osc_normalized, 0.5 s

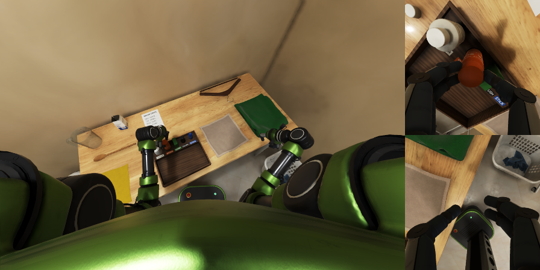R 391 -402 204, 16 -13 -98, -61 -79 0, 36, tips 0 -27 145, 12 26 146, -12 26 146. L 446 227 137, -5 2 -100, 91 -41 -5, 30, tips 0 23 144, 12 -24 146, -12 -24 146. Base. Camera 94 -3 942, 44 -2 -90, -4 -100 0

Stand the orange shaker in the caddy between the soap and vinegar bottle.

[0.000, 0.000, 0.000, 0.000, 0.000, 0.000, 0.42, 0.000, 0.000, 0.000, 0.000, 0.000, 0.000, 0.000, 0.000, 0.000, -0.005, -0.001, -0.073, 0.000, 0.000, 0.000, 0.76, 0.000, 0.000, 0.000, 0.000, 0.000, 0.000, 0.000, 0.000, 0.000, 0.000, 0.000, 0.000]
